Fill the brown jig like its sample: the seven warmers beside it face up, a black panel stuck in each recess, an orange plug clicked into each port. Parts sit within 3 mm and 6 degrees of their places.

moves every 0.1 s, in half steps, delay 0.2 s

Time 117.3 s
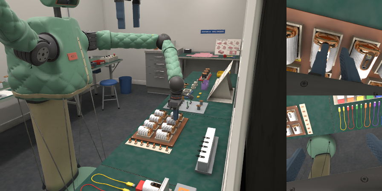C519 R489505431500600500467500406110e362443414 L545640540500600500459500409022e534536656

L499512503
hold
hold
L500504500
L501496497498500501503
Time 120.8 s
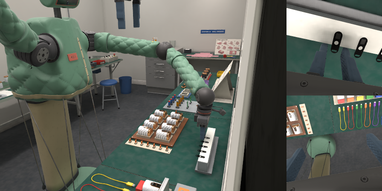C519 R489505431500600500467500406110e362443414 L571641487500600500460500408025e532546602

L499496503
hold
hold
hold
L499496503500500500497
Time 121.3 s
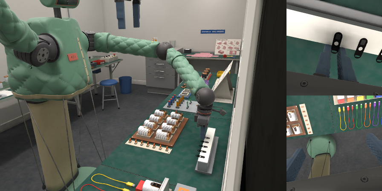C519 R489505431500600500467500406110e362443414 L571641487500600500460500408013e532546602

L499496503500500500506
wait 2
L499494503
L497492503
L492486509501500502500
L487480519502500506500
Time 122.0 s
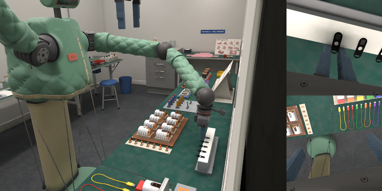C519 R489505431500600500467500406110e362443414 L571641487500600500460500408013e532546602

L474476536502500508500e504494513
L460480551502500508500
L447486570502500508500
L438494581502502508500
L436494586502502508500
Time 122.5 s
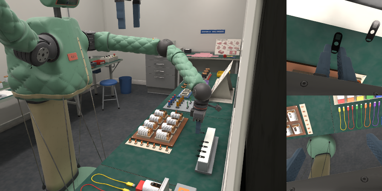C519 R489505431500600500467500406110e362443414 L565637495496600502460500408013e533542609

L436494586503500510500
L436494586505500509500
L436496586504500507500e502498563
L435496584504500507500e500494563
L436496586502500508500e497500568
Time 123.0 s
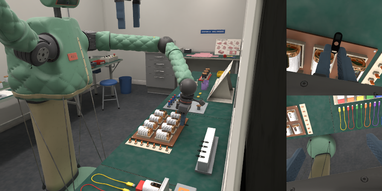C519 R489505431500600500466500406110e362443414 L548636517489599505459500409013e536539631

L434496587502502508500e495500569
L436494586502502508500
L436496586504500507500
L439496583504500507500
L443496576504500507500
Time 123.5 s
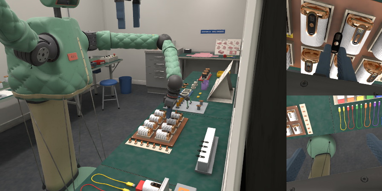C519 R489505431500600500467500406110e362443414 L531636539484598507459500409013e535537652

L450496567502500506500
L463496548501500504500
L476498531501500504500
L490498514
hold
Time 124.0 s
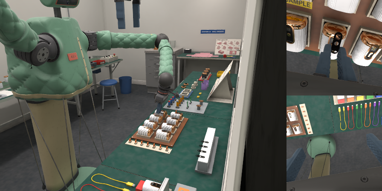C519 R489505431500600500466500406110e362444414 L519635555480597509459500409013e531537668

hold
hold
L493500504e503498489
L488504508e501504491
L484508509e501508496
